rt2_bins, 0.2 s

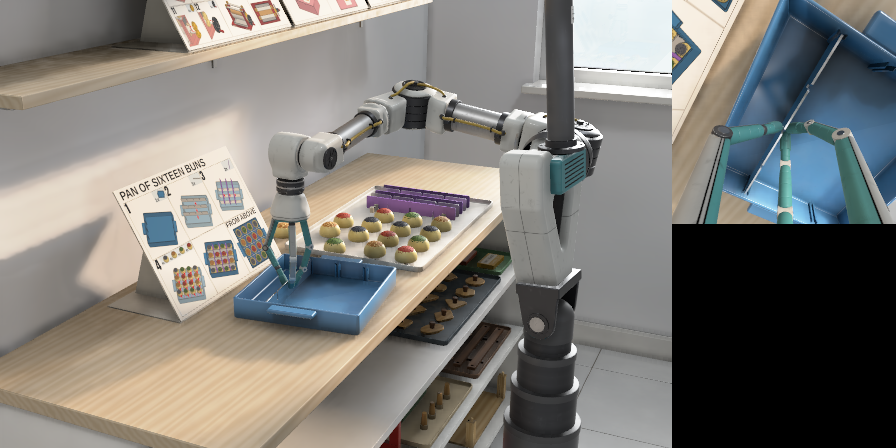R 523 198 38, 0 4 -100, -97 -23 -1, 5, tips 0 -9 200, 6 6 200, -7 6 200. Base. Camera -609 1709 821, 53 -79 -33, -83 -55 0

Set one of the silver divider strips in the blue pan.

0 128 128 128 128 128 128 234 128 125 128 132 129 128 124 129 128 128 128 128
